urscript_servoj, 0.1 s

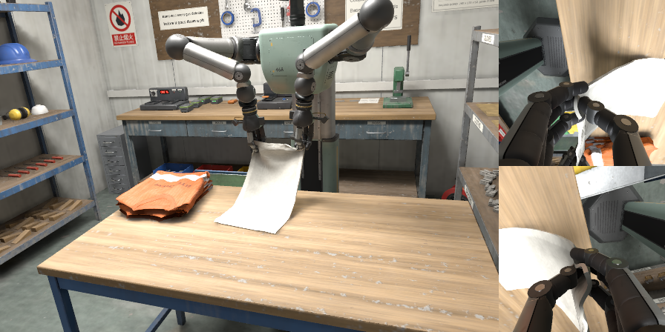R joints 101 28 -118 136 -60 -8 13, 316 -89 988, -4 11 -99, -100 0 4, 0, tips 0 -4 144, 23 -5 143, 0 12 149, -23 -4 144. L joints 113 30 -125 139 -53 -2 12, 318 110 1017, -5 -11 -99, 100 -1 -5, 0, tips 0 4 142, 23 -1 143, 0 -13 148, -23 -1 144. Torso joints 847. Base. Camera 1644 657 1449, -81 -48 -33, -49 87 -8
servoj([1.7646, 0.4902, -2.0598, 2.3704, -1.0527, -0.1382, 0.2195]) # right
rq_move(255) # right
set_thumb([0.000, -0.004, 0.144]) # right
set_index([0.023, -0.005, 0.143]) # right
set_middle([0.000, 0.012, 0.149]) # right
set_ring([-0.023, -0.004, 0.144]) # right
servoj([1.9687, 0.5209, -2.1816, 2.4306, -0.9289, -0.0393, 0.2039]) # left
rq_move(255) # left
set_thumb([0.000, 0.004, 0.142]) # left
set_index([0.023, -0.001, 0.143]) # left
set_middle([0.000, -0.013, 0.148]) # left
set_ring([-0.023, -0.001, 0.144]) # left
set_torso([0.847])
set_base([0.000, 0.000, 0.0000])

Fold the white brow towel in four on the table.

servoj([1.7593, 0.4949, -2.0634, 2.3329, -1.0467, -0.1174, 0.1832]) # right
set_thumb([0.000, 0.011, 0.136]) # right
set_middle([0.000, -0.005, 0.143]) # right
set_ring([-0.023, -0.007, 0.143]) # right
servoj([1.9611, 0.5244, -2.1885, 2.3927, -0.9248, -0.0183, 0.1690]) # left
set_thumb([0.000, -0.005, 0.137]) # left
set_index([0.023, -0.002, 0.144]) # left
set_middle([0.000, 0.000, 0.142]) # left
set_base([-0.008, -0.001, 0.0001])
